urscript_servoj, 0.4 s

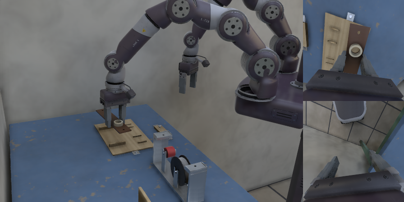R joints -26 32 14 103 0 31 26, 413 -17 106, 0 0 -100, 0 100 0, 94. L joints 29 42 19 76 0 41 -54, 476 424 82, 1 1 -100, 42 91 2, 44. Torso joints 719. Base. Camera -167 1170 550, 51 -78 -37, -83 -56 3
servoj([-0.4521, 0.5499, 0.2431, 1.8038, -0.0011, 0.5458, 0.4529]) # right
rq_move(0) # right
servoj([0.5128, 0.7412, 0.3311, 1.3322, -0.0060, 0.7162, -0.9467]) # left
rq_move(136) # left
set_torso([0.719])
set_base([0.000, 0.000, 0.0000])

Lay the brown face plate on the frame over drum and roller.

servoj([-0.4520, 0.5515, 0.2426, 1.8018, -0.0011, 0.5465, 0.4529]) # right
servoj([0.6075, 0.5093, 0.3532, 1.5197, -0.0062, 0.7518, -0.4123]) # left
rq_move(175) # left
set_base([0.000, 0.000, -0.0002])
